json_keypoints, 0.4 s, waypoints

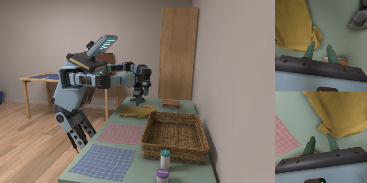R 548 -150 133, 2 9 -100, 18 98 10, 38. L 571 160 123, 2 -11 -99, 27 96 -10, 38. Base. Camera 785 -1638 622, -16 95 -25, 99 17 1
{"right": {"points": [545.1, -161.6, 252.1, 542.4, -178.7, 129.9, 553.1, -122.0, 135.5]}, "left": {"points": [568.7, 173.0, 242.4, 578.8, 187.2, 120.2, 563.1, 131.9, 126.1]}, "base": [0.0, 0.0, 0.000]}

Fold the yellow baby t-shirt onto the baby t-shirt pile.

{"right": {"points": [537.3, -144.0, 228.3, 522.5, -161.6, 107.0, 558.0, -115.7, 110.0]}, "left": {"points": [555.0, 158.6, 222.2, 554.5, 179.2, 100.5, 561.6, 122.1, 104.5]}}
